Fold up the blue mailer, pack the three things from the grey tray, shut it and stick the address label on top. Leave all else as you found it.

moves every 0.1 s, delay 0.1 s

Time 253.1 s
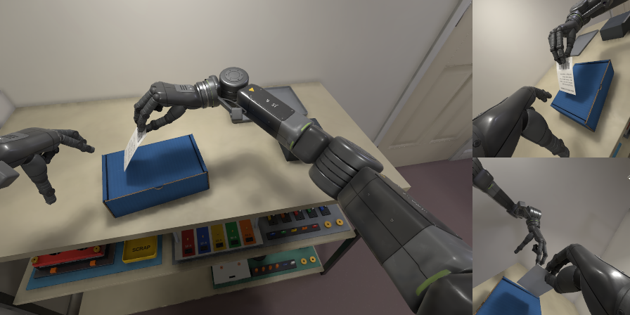C547 R445586351429564471441423475000t515542624i523554625m506552626r490543556l478542551e546583319 L413594324504598517478518404096t515512623i524394624m506394625r490460566l479461559e359552229 E487542

hold
hold
hold
R503512500 Lt500496501i500505501m500503500
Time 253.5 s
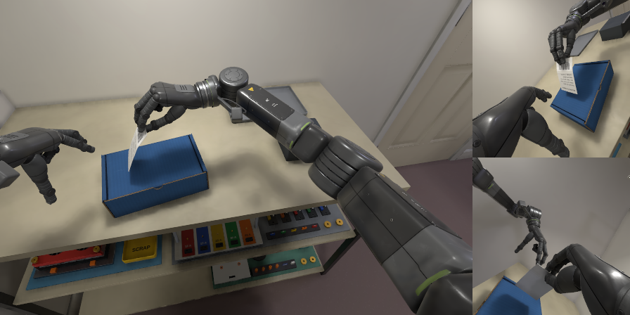C547 R445586351429564471440424476000t515542624i523554625m506552626r490543556l478542551e545583319 L413594324504598517478518404096t515512623i524394624m506394625r490460566l479461559e359552229 E487542

R507523501 L503499501499502500500t500490501i500511501m500509500
R512529503 L510502509495511503500t500486501i500514501m500512500
R515525505 L518505518491521506500t500488501i500510500m500512500
R516525506 L522507524489527508500m500505500
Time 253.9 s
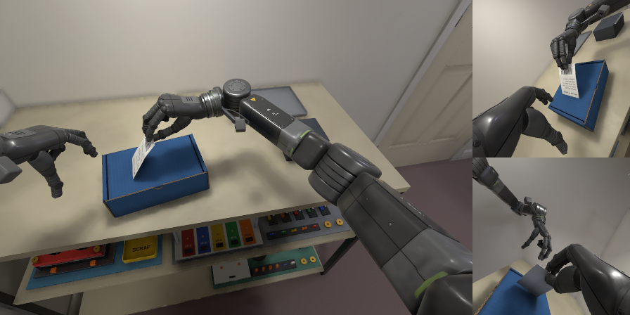C547 R448595352429565471440424476000t515542624i523554625m506552626r490543556l478542551e546586318 L415595327503599513469513406081t515502624i524407626m506404625r490460566l479461559e360551232 E487542

R514525505 L523507524488529508500m500504500e519490553
R511524503t500512496 L522507523488529508500t500504498m500501500
R508521501 L522508522489528508500t500496500i500506500m500508499r500500499l500500499
R505516500 L523522519491523506500t500500499i500501500m500501500r499500500l500500501
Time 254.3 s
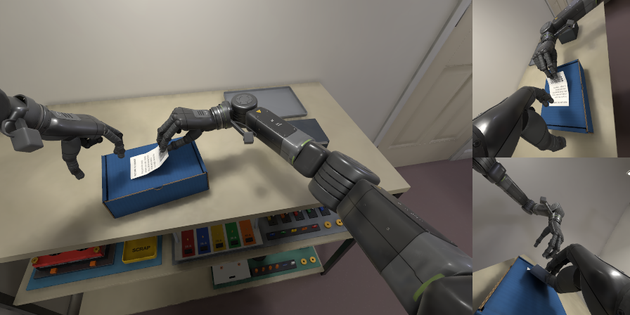C547 R453606354429564472440423476000t515542624i523554625m506552626r490543556l478542551e546589316 L423598336493600496434493425073t515498625i524410625m506409625r490460566l479461559e366548253 E487542

R503510499 L521533516493518505500t500492500i500504500m500504500l500500499
R501504499 L513532509496510503500t500501500i500497500m500497501r500500501l500500501
L506521503t500502500
L501517499e501505502
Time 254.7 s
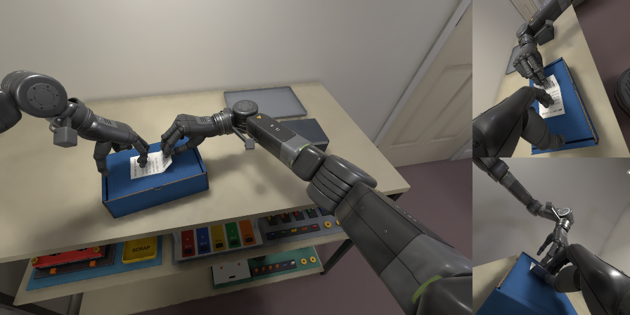C547 R453610354429564471440423476000t515542624i523554625m506552626r490543556l478542551e545591315 L429610341486598489420482442067t515494625i524412625m506412625r490460566l479461559e376552268 E487542

L500519498
R501499500 L499518498
Li500496500m501496501
Lm501494501
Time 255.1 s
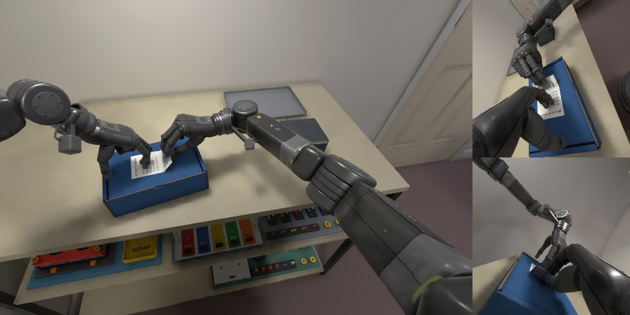C547 R453610355429565472440424476000t514542624i523553625m506552626r490543556l478542551e544591316 L430611343489599493420487441067t515496625i524414625m506415624r490460566l479461560e375554269 E487542

Li500494500m501493501
Li500493500m501492501
Rt500506498i500498499m499495498 L498516497i500492500m501491501
R501499501t500501500i500499500m500499500 L498516497m501491502
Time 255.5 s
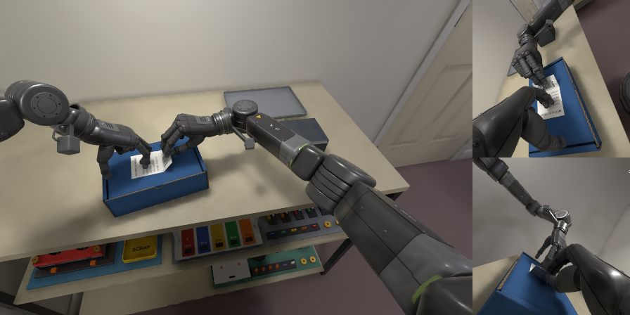C547 R453610355429565472440424476000t514542624i523553625m506552626r490543556l478542551e544591316 L430611343490599493420487441068t515496625i524414625m506414624r490460566l479461560e375554268 E487542

R502498502t500499500i500501500m500501500 Li499491501m500490502
R504498502t500498500i500502500m500502500 Lm500490502
R507498504t500498500i500503500m500503500 Li499490500m500489502
R512499506t501499499i500504500m500503500 Lm501489501
